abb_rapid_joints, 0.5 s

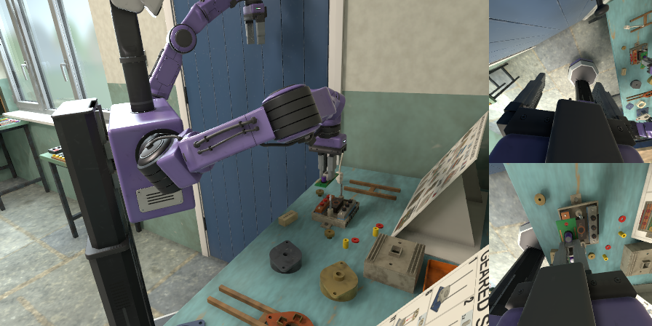R joints 119 37 61 95 -40 -94 43, 526 -163 130, 0 0 -100, 57 -82 0, 15. L joints 153 6 1 35 66 -162 68, 509 299 503, 0 0 -100, 0 -100 0, 94. Torso joints 671. Base. Camera 25 -925 543, 29 88 -37, 94 -34 -8
T_ROB_R: MoveAbsJ [119.4,36.6,60.9,95.2,-39.7,-93.5,43.5], vmax, fine, tool0;
T_ROB_R: g_MoveTo 15.4;
T_ROB_L: MoveAbsJ [153.2,5.7,1.2,35.5,65.8,-161.7,67.6], vmax, fine, tool0;
T_ROB_L: g_MoveTo 94.0;
Set_torso [671.3];
Set_base [0.0,0.0,0.0];

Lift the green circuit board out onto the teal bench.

T_ROB_R: MoveAbsJ [115.2,29.9,60.2,101.1,-46.6,-83.8,51.5], vmax, fine, tool0;
T_ROB_R: g_MoveTo 0.0;
T_ROB_L: MoveAbsJ [153.0,5.6,1.3,35.1,66.4,-162.4,68.3], vmax, fine, tool0;
